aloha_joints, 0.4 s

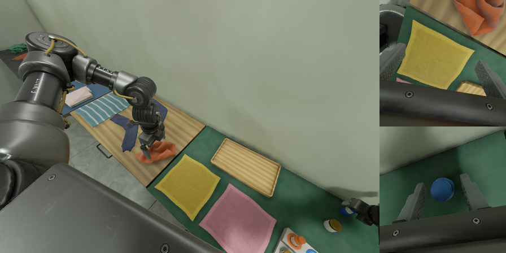R joints 62 52 -110 57 -20 -9 -59, 584 -590 59, 44 -17 -88, -35 -94 0, 54. L joints 102 49 -124 127 -66 -8 74, 400 330 260, 0 0 -100, 100 0 0, 110. Torso joints 921. Base. Head 25 48. Camera 122 33 815, 61 28 -75, 42 -91 0
[1.779, 0.860, -2.157, 2.216, -1.147, -0.141, 1.285, 1.00, 1.076, 0.905, -1.925, 1.002, -0.358, -0.156, -1.023, 0.49, 0.921, 0.000, 0.000, 0.000, 0.429, 0.841]

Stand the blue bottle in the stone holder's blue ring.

[1.779, 0.860, -2.157, 2.215, -1.147, -0.141, 1.285, 1.00, 1.075, 0.903, -1.925, 1.000, -0.357, -0.155, -1.023, 0.23, 0.921, 0.000, 0.000, 0.000, 0.429, 0.841]
